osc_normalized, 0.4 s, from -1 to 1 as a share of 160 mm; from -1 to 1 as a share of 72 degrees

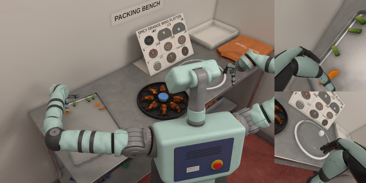R 423 -331 191, 0 0 -100, 100 0 0, 81, tips 13 -10 103, 18 89 104, 3 90 105. L 535 541 49, -5 -1 -100, -98 -20 5, 42, tips 12 -2 102, 12 -77 103, 5 -37 63. Base. Camera -511 337 1024, 74 -14 -66, -20 -98 -1

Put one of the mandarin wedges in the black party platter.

[0.000, 0.000, 0.000, 0.000, 0.000, 0.000, -1.00, 0.000, 0.000, 0.000, 0.000, 0.000, 0.000, 0.000, 0.000, 0.000, 0.005, 0.002, -0.021, 0.003, 0.014, -0.003, 0.23, 0.005, -0.013, -0.020, 0.010, 0.088, -0.040, 0.000, 0.000, 0.000, 0.000, 0.000, 0.000]
